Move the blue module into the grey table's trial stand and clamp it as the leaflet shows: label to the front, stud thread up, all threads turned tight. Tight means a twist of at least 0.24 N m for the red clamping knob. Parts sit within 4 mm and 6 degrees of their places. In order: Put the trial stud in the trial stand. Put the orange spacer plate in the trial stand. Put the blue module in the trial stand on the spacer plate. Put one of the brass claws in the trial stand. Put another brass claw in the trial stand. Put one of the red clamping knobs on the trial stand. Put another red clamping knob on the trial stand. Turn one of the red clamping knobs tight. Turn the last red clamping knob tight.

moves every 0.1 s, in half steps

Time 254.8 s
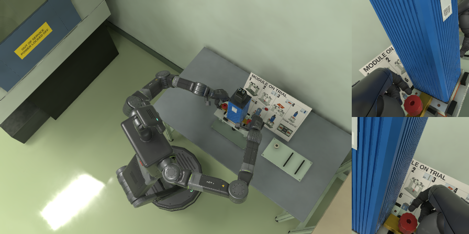C566 R558937422481594529555485582031t515515624i516578626m506543571r490540561l479539556e528886315 L523936450522594474405514473031t515484624i515422626m506456570r490459562l478460556e430931496

Ri499500500m500500503r500501503l500500502 Lm500501504r500500502l500500502
Rr500500502l500500502 L497498500503496497500r500500502
Rm500500501r500500502 L496502496507490496500m500500501r500500502
R497500500501496496500 L497506491514484495500m500500501r500500502l501500501
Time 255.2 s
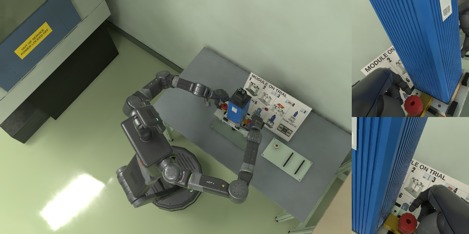C566 R558937422481594529555485582030t515515624i515578626m506543574r490541565l478539559e528886315 L523937450524594477406516470031t515485624i515422626m506456574r490459565l478460558e430931496

R499502499504490487500r500500501 L499508490518478493500
R500506494509482480500 L499508490521474490500l500501501
R502508493510478473500 L497508489521472488500l500501501
R502510493510476473500 L497508489520474489500
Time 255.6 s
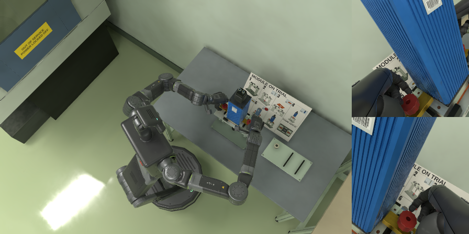C566 R558938422489594532544476586030t515515624i515578626m506543574r490541566l478539559e528889312 L523939449531595493413526458031t515485624i515421626m506456574r490459566l478461559e434933492

R499506496510478473500 L497506491519478490500
R503504486507484482500 L493504484513484493500
R508502468504492490500 L486502469
R504498458 L475500460
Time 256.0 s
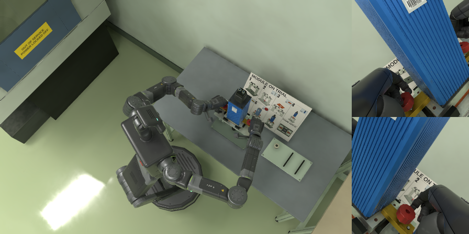C566 R560940419498593536531467589030t515515624i515578626m506543574r490541566l478539559e526893308 L522940446536593506420534451031t515485624i515421626m506456574r490459566l479461560e438935488

R491498456 L464498468e504504493
R475498466 L458498485
R469498474 L458498499i500503500
R462496487i502496500 L460498511i499504499
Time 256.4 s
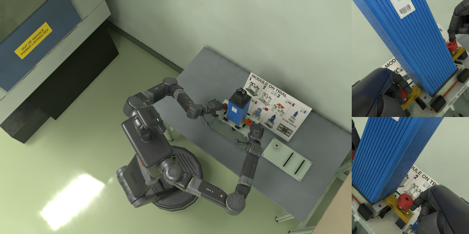C566 R558940411498593536531466589032t515515624i513581626m506543574r490541566l478539559e523894301 L516940441536593505419534452032t515485624i517419626m506456574r490459566l479461560e438936487

R459496498e493490487 L466498522i498504499
R457498513i503496500e500488500 L475498535
R463498528 L487500541i498499500
R477498536i502503500 L504502541i498497500
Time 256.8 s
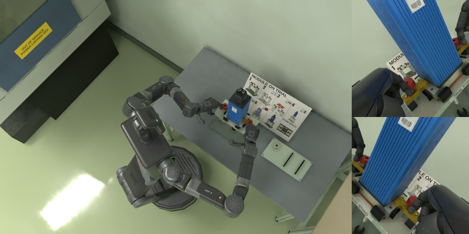C566 R552939411498593536531466589027t515515624i516572625m506543574r490541566l478539559e522892300 L511939445537593506419535452028t515485624i516427625m506456574r490459566l479461560e432936491

R492500538i501506500 L516502534i498495501
R509500536i500508500 L529500525i499493501
R524502530i499509500 L535500510i499492501
R532500519i498508500 L538500496i500492500
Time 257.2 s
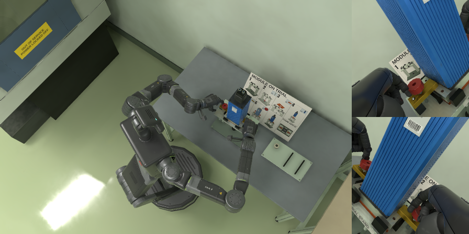C566 R551940418498593536530466589029t515515624i517576625m506543574r490541566l478539559e525892305 L514940450536593506420534451029t515485624i514425625m506457574r490459566l479461560e432935492

R538498505i498507500 L534498481500502500500i501492500
R536498488 L525498468
R526498478i498500500 L511496462i502501500
R513496471i498497500 L492496463i502504501
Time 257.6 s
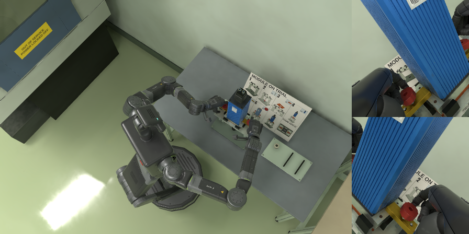C566 R558940417498593536530467589033t515515624i515584625m506543574r490541566l478539559e525893306 L520940446536593506420534451034t515485624i514414625m506456574r490459566l479461560e437936488

R501496469i499496501 L479496470i502506501e511500492
R488496470i500493501 L469496480i501509500
R475498474i501492501 L463496491i500512500
R465496487i502490500 L462498506i499512499
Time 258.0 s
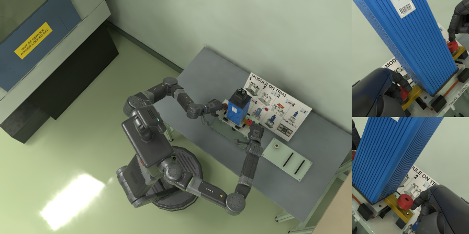C566 R558940411498593536531466589033t515515624i513583626m506543574r490541566l478539559e523894301 L516940441536593506419534452033t516485624i517417626m506456574r490459566l479461560e438936487

R459498498i503491500 L466500522i499509499
R459498515e500492500 L475502535i498507499
R466500528e507486513 L487500541i498502500
R478500535i501502500e512490524 L502500537i498499500
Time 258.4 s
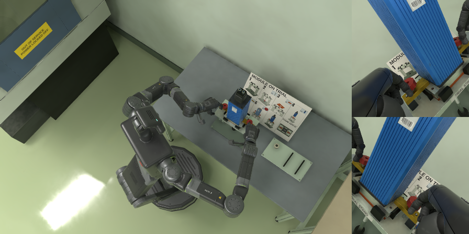C566 R552939412498593536531466589027t515515624i515571625m506543574r490541566l478539559e522892300 L511940445536593506419535452027t515485624i516429625m506456574r490459566l479461560e432936491

R492500538i501505500 L516500531i498496501
R506502535i500508500 L528500520i499495500
R521500530i499511500 L534498509i499493501
R532500519i498511500 L537500495i500491501
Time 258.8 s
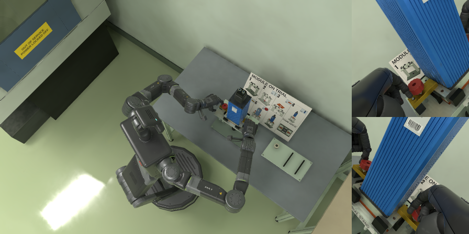C566 R551940418498593536530466589027t515515624i517573625m506543574r490541566l478539559e525892305 L514940450536593506420534451027t515485624i514430624m506457574r490459566l479461560e432936492

R540498506i498510500 L536498479i500490501
R538500491i498506500 L527498465i501492500
R530500476i498502500 L512496458i502498500e524496482
R513496476i499499500 L499496465i502502500
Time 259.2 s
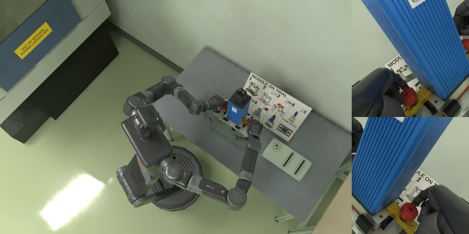C566 R558940417497593536530467589033t515515624i515584625m506543574r490541566l478539559e526893306 L520940447536593506420534451034t515485624i514415625m506456574r490459566l479461560e437936488

R502494484i499497500 L493496479i502505500
Ri500495500 Li501507500
Ri501493501 Li501508500
Ri501492501 L494498500i500509500
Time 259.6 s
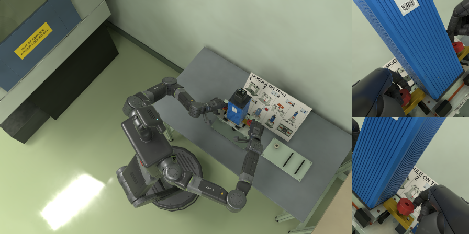C566 R559940415498593536531466589033t515515624i514583625m506543574r490541566l478539559e525893305 L520940444536593506419534452034t516485624i516416625m506456574r490459566l479461560e438935487

Ri502492500 Li500509500
Ri502492500 Li500510500
Ri502491499 L493498498i500510499
R490498493 L486498494i499511499
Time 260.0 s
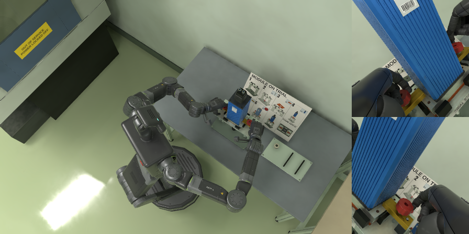C566 R560940415498593536531466589032t515515624i514581626m506543574r490541566l478539559e525893305 L520940444536593506419534452032t516485624i516419626m506456574r490459566l479461560e438935487

R488498481i502491499 L476498487
R481498474i502491500 L466498485i499510499
R471498475 L459498495i498510499
R461498488i502493500 L460500511i498507499
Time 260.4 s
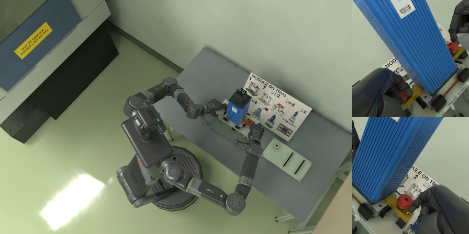C566 R558940411498593536531466589028t515515624i515575625m506543574r490541566l478539559e523893301 L516940441536593506419534452028t515485624i516427625m506456574r490459566l479461560e437936487

R459498504 L467500524i498502500
R464500518i501501500 L481500529i499497500
R476500524i500503500 L494500531i500494501
R484500529i500506500 L508500528i501494500
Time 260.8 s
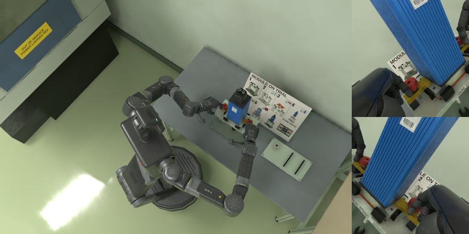C566 R551940412498593536531466589026t515515624i516569625m506543574r490541566l478539559e522893300 L511940446536593506419534452027t515485624i515428625m506456574r490459566l479461560e432937490

R495500535i499508501 L518498527i501493501
R509500536i499510501 L527500522i500490501e506488506
R524500530i498512501e514496529 L537500512i500487501
R535502516i498511500e510498521 L540500495i500485501
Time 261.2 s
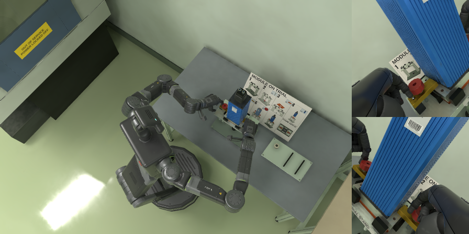C566 R551940418498593536530466589028t515515624i517575625m506543574r490541566l478539559e525893305 L514940451536593507420534451027t515485624i515428625m506456574r490459566l479461560e432935492

R541500505i498509500 L539498477i501486501
R537500486i498505500 L523498464
R523498475i499500500 L506498460
R509494469i500496500 L488496467i500505500
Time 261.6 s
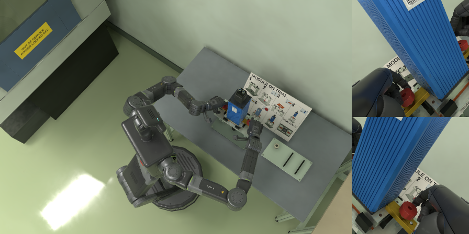C566 R559940417497593536531467589033t515515624i514584625m506543574r490541566l478539559e526893306 L520940445536593506419534452035t515485624i515414626m506456574r490459566l479461560e437935488

R496494470i501494500 L476496473i500507500
R485496473i501492500 L469498485i500508500
R474498476i502491500 L463498494i499510499
R462496487i502490500 L462498509i498511499
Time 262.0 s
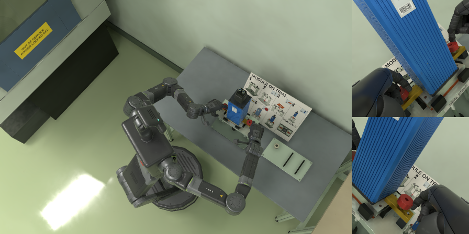C566 R558940411498593536531466589033t515515624i513583625m506543574r490541566l478539559e523894301 L516940441536593505419534452033t516485624i518417626m506456574r490459566l479461560e438937487

R456498501i503491500 L464498523i498510499
R459496518 L475500538
R468498531 L488502542i497502500
R484500535i501503500 L506502535i499497500e487490515
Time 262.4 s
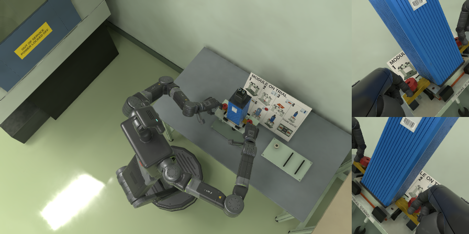C566 R551940412498593536531466589026t515515624i516570625m506543574r490541566l478539559e523893300 L511940446536593506419535452027t515485624i516429625m506456574r490459566l479461560e432937491

R497500534i500506500 L521500527i499494501e496488513
R512500530i499508501 L528498515i500495500
R524500527i498510501e514496529 L535498505i500492501
R532500516i498510501 L536498491i501490501
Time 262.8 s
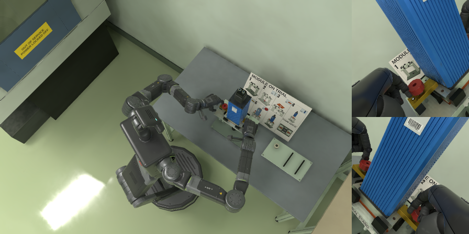C566 R551940418497593536530467589028t515515624i517573625m506543574r490541566l478539559e525893305 L515940451536593507420534451027t515485624i514428624m506457574r490459566l479461560e432935492

R540498503i498509500 L534498475i501490501
R537500486i498505500 L523498464i502495500
R527498474i498501500 L508496459i502500500
R510496468i499499500 L489496463i502503500
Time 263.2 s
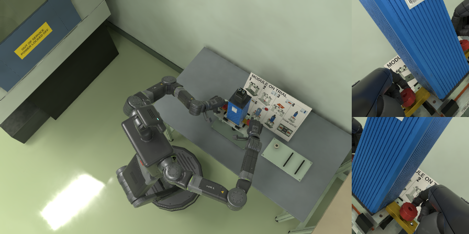C566 R558941417497593536530467589033t515515624i514584626m506543574r490541566l478539559e526894306 L520941446536593506419534451034t515485624i515415625m506456574r490459566l479461560e437936488

R498494466i499497500 L475496471i501505500
R483496474i500495500 L468498484i501507500
R473496478i501493500 L463498494i500509500e489500505
R463496488i502492500 L464498509i499510500
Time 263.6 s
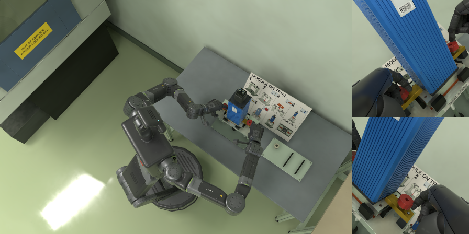C566 R558940411498593536531466589033t515515624i513584625m506543574r490541566l478539559e523894301 L516940441536593506419534452033t516485624i518417626m506456574r490459566l479461560e438937487

R458498499i503491499 L466498522i498508500
R456498518 L475498535i497504500
R464500532i502498500 L488498539i498500500
R481498538i502502501 L506500538i498498500
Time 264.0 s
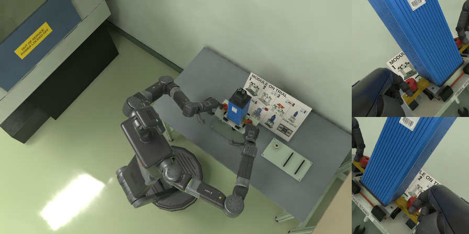C566 R551940412498593536531466589027t515515624i515571624m506543574r490541566l478539559e523893300 L511940446536593506419535452028t515485624i516428625m506456574r490459566l479461560e432936491

R495500538i501506501 L518500530i498496500
R512500533i500509501 L529500519i498493500
R524500527i499510501 L535500508i498490501
R534500518i498510501 L537500492i499489501
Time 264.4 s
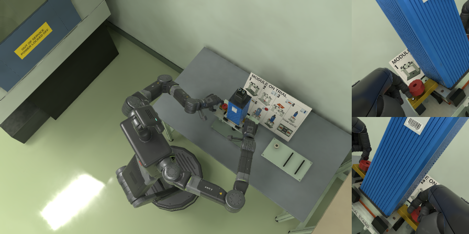C566 R551940418498593536530467589028t515515624i517574625m506543574r490541566l478539559e525893305 L514940451536593506420534451027t515485624i514429625m506456574r490459566l479461560e432936492

R538498505i498508501 L534500478i500488501
R531500495i498505500 L526498472i501494500
Ri498501500
Ri498499500 Li502502500
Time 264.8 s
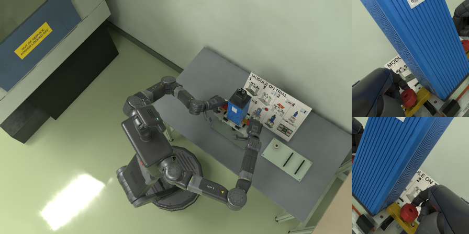C566 R558941418497593536531467589033t515515624i515584626m506543574r490541566l478539559e526894307 L520940447536593506419534451033t515485624i514416625m506456574r490459566l479461560e436936489

Ri499497500 Li501504500
Ri500495500 Li501506500
Ri501494499 Li500507500
Ri501494499 Li500508499
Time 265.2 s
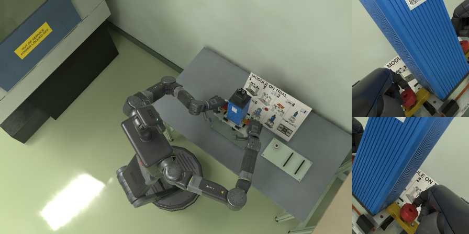C566 R557940418498593536531467589032t515515624i513582625m506543574r490541566l478539559e526894307 L520940447536593506419534452033t515485624i515417626m506456574r490459566l479461560e436935489

Ri502494499
R499496493i502493500 L493498493i500508499
R504496485 L492498480i500508500
R505496473i501492500e492500483 L486498471i500509500e514500489
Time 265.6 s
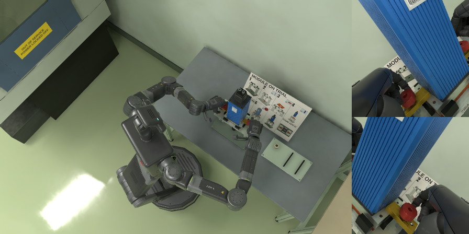C566 R558940418498593536531467589032t515515624i515582625m506543574r490541566l478539559e526894306 L520940446536593506420534451033t515485624i515417625m506456574r490459566l479461560e437936488

R501496466i501491500e490496479 L479498467i501511500
R488496464i501490500 L469498477i501513499
R474496470i502489500 L461496488i500515499
R462496484 L457498505
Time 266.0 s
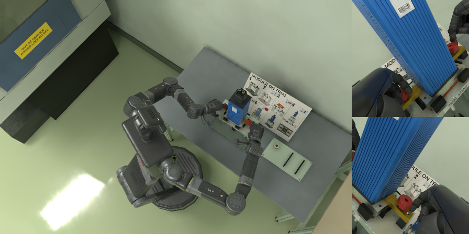C566 R558940411498593536531466589029t515515624i514576625m506543574r490541566l478539559e523893301 L517940441536593506419534452030t515485624i517424625m506456574r490459566l479461560e438936487

R459496501 L463498522i498506499
R464498515 L477500531i499496500
R473500524i501502500 L491498534i499493501
R483500528i501505500 L505498531i500493501
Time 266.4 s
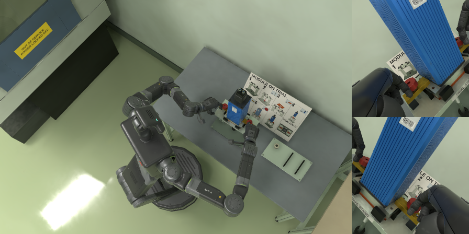C566 R552940412498593536531466589026t515515624i516569625m506543574r490541566l478539559e523893300 L511940446536593506419534452027t515485624i515429625m506456574r490459566l479461560e433937490

R492500532i500508500 L517498529i500492501
R505500534i500510500 L527500522i500491500
R519500531i499512501 L535500510i499487501
R534500523i498514501 L540500501i499483501e523490492
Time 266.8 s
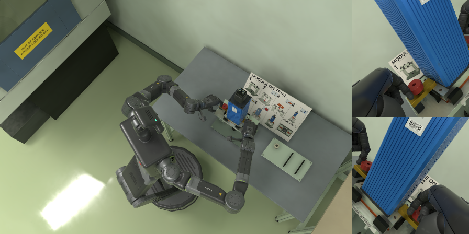C566 R550940417498593536530466589026t515515624i518569624m506543574r490541566l478539559e525893305 L513940449536593506420535452023t515485624i516436623m506456574r490459566l479461560e432936492

R544502511i498515501 L544502488i499477502
R540504501i498507500 L541504482i499471502
Ri498501500 Li499464503
R509504494i499496500 L511502495501500501500t499495500i498464504 B500500500
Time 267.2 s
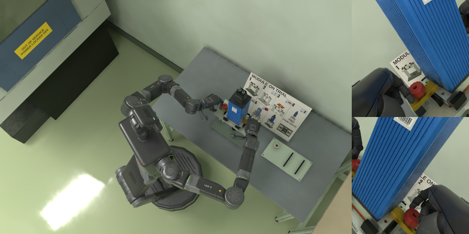C566 R555939420498593536530466589033t515515624i515584625m506543574r490541566l478539559e526894307 L515939450537593507421535450020t515485624i516443621m506456574r490459566l479461560e434935490

Ri500494500 Li499461503
R506504497 Li500460502
Ri500495500 Lt500498500i501467499
Ri500494500 Li502472499
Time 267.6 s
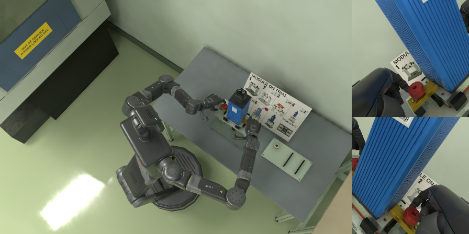C566 R556940419498593536530466589032t515515624i515582625m506543574r490541566l478539559e526894307 L516940450537593508421535449033t515480624i515407625m506456574r490459566l479461560e434935491

Ri500494500 Li500506501
Ri500493500 Li499522502
Ri500493500 Li499525501
Ri500492500 Li500516499
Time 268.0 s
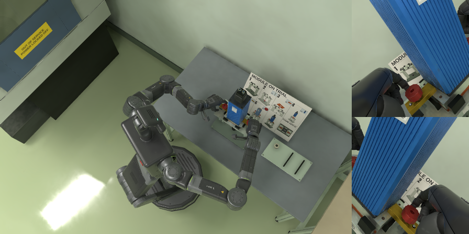C566 R557940419498593536530466589032t515515624i514582626m506543574r490541566l478539559e526894307 L517940450536593508421535450030t515480624i514414626m506456574r490459566l479461560e434935491

Ri501491499 Li501516499
Li501517498
Ri501492499 Li501518498
Ri502492499 Li501520498
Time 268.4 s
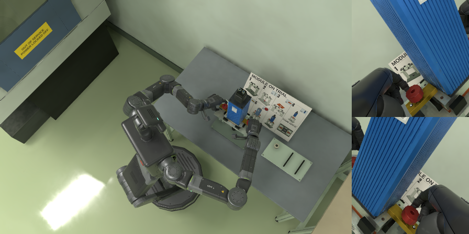C566 R557940419498593536531466589031t515515624i514580625m506543574r490541566l478539559e526894307 L517940450536593508421535450027t515479624i514418626m506456574r490459566l479461560e434935491

Li501521497
Ri502491499 Li502522497
Ri501491500 Li503522497
Li503519497
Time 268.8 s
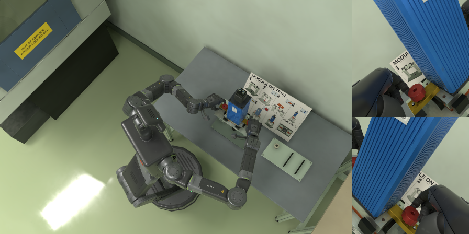C566 R556940420498593536531466589031t515515624i514579625m506543574r490541566l478539559e526894307 L517940451536593508421535449023t515479624i514425625m506457574r490459566l479461560e434935491

R496492501i502490500 L500494494497504500500i503518497
R497486506 L506488500496506501500
R498476507500494500500 L507476502496504501500i503517497
R497466506497488503500i501493499 L506466497494496500500i503514497
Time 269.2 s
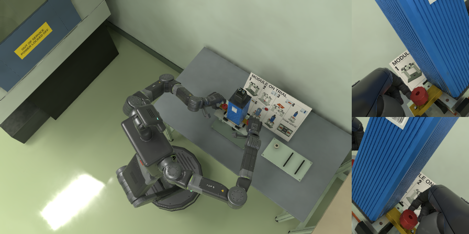C566 R557938421497593535529467590028t515515624i516574626m506543574r490541566l478539559e526893308 L518938452535594506420533449019t515479624i515434625m506457574r490459566l479461560e434934492

R501470501494480506500 L507464490490484498500i502510497
R503480500491472508500i500497499 L512474483484474498500i502506498
R506492503490466513500i499505500 L514488486482466501500i501498500
R506492506490462513500i499507500 L516492493480462503500i499488502e543498461
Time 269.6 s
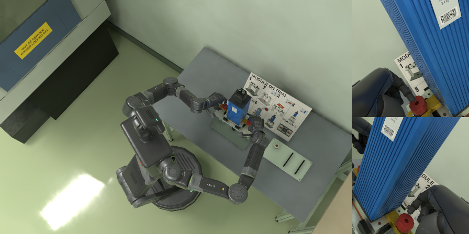C566 R557935420485595528514474596028t515515624i516573625m506543574r490541566l478539559e528895313 L520934449534594502431527433017t515479624i517439623m506456574r490459566l479461560e441934486

R504492507489464511500i499507500 L514492497479462501500i498487502e541482471
R501490507489464511500 L510490496480462500500i498490502e540468484
R501490507489464511500 L506498494484470501500e530470491
R501492504489464511500 L504508496489476500500e518482493
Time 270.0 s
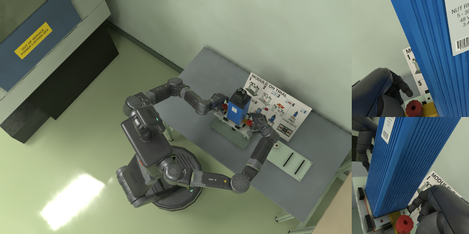C566 R558933421472595516491481598030t515515624i515578625m506543574r490541566l478539559e531896326 L523933449533594498448517416023t515479624i515427625m506456574r490459566l479461560e448929482

R501500504491472508500 L501520499e504494499
R499514504491482506500 L500524500497494500500e497500506
R497522503494490503500 L497518500e496500507
R497522500
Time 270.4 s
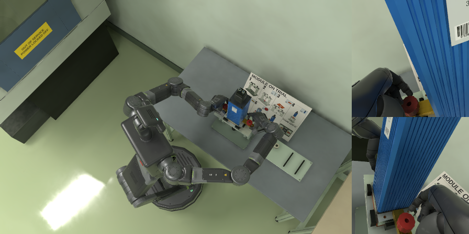C566 R558936421467594508480485597030t515515624i515578625m506543574r490541566l478539559e532897336 L523937448533594498452515414023t515480624i515427625m506456574r490459566l479461560e448929482

R497516500
hold
hold
hold
hold
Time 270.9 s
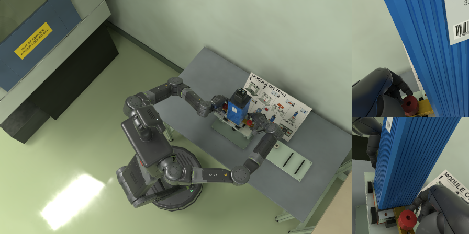C566 R558938421467594508480485597030t515515624i515578625m506543574r490541566l478539559e532898336 L523937448533594498452515414023t515480624i515427625m506456574r490459566l479461560e448928482

R496494504501502499500 L491498508500500497500
R494492508 L490498513500498497500
L490498513
R494496506 L494498506
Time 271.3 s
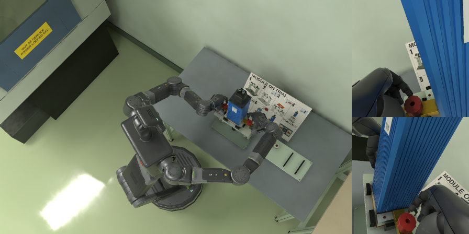C566 R558937423467594509481484597030t515515624i515578625m506543574r490541566l478539559e532898336 L522937450534594498452516413023t515480624i515427625m506456574r490459566l479461560e447929484

hold
hold
hold
Rt500505500i500495500 Lt500495500i500505500
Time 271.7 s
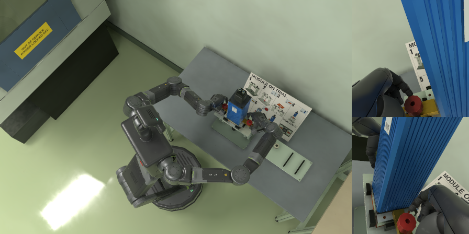C566 R558937423467594509481484597030t515515624i515578625m506543574r490541566l478539559e532898336 L522937450534594498452516413023t515479624i515427625m506456574r490459566l479461560e447929484

hold
Rt500505500 Lt500495500i500505500
Rt500504500i500496500 Lt500501500i500505500
Rt500503500 Lt501494499i501508498
Rt500503500i500496500 Lt502479494i503522493m500500497r500500497l500500498
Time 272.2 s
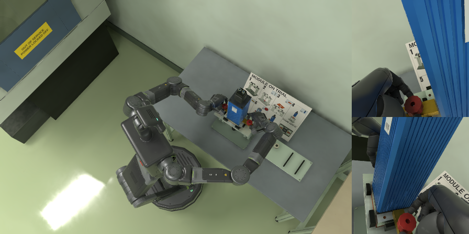C566 R558938423467594509481484597020t515522624i515572625m506543574r490541566l478539559e532898336 L522937450534594498452516413017t515476624i515432625m506456574r490459566l479461560e447929484

Rt500503500i500497500 Lt504465487i506533486l501500497
Rt500499500i500497500 Lt504462484i506535483m500500497r500500497
Ri500497500 Lt505462484i507536483m500500497r500500497l501499497
Ri500497500 Lm500500497r500500497
